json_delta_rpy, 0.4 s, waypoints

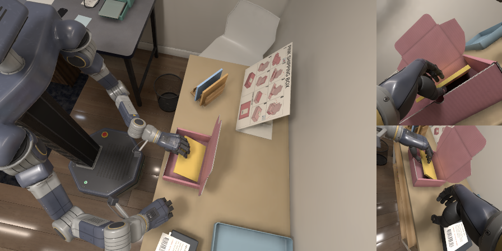R 498 -278 916, 0 0 -100, 68 73 0, 42, tips 15 19 124, 21 75 125, 4 76 125, -13 75 122, -28 78 110. L 552 -26 853, 65 -9 -76, -75 11 -65, 20, tips 16 -26 124, 24 -62 125, 4 -61 125, -13 -59 121, -27 -59 109. Base. Camera 563 -302 1753, -2 42 -91, 98 19 7

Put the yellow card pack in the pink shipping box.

{"right": {"position": {"x": -0.2, "y": 0.1, "z": 0.1}, "thumb": {"thumb_x": 0.1, "thumb_y": -0.3, "thumb_z": 0.6}, "index": {"index_x": -0.2, "index_y": 0.4, "index_z": 0.2}, "middle": {"middle_x": 0.0, "middle_y": -0.2, "middle_z": 0.0}, "ring": {"ring_x": 0.0, "ring_y": -0.1, "ring_z": 0.0}, "little": {"little_x": 0.4, "little_y": 0.6, "little_z": 0.0}}, "left": {"position": {"x": -3.0, "y": 0.1, "z": -14.3}, "rotation": {"roll": 1.7, "pitch": 13.7, "yaw": 0.7}, "grip": 0.53, "thumb": {"thumb_x": -1.2, "thumb_y": 17.0, "thumb_z": -1.2}, "index": {"index_x": -2.5, "index_y": -13.9, "index_z": 0.0}, "middle": {"middle_x": 0.0, "middle_y": -14.0, "middle_z": 0.0}, "ring": {"ring_x": 0.0, "ring_y": -16.9, "ring_z": 0.0}, "little": {"little_x": -0.5, "little_y": -18.9, "little_z": -0.4}}, "base": {"forward": 0.1, "left": 0.0, "turn_left": 0.0}}
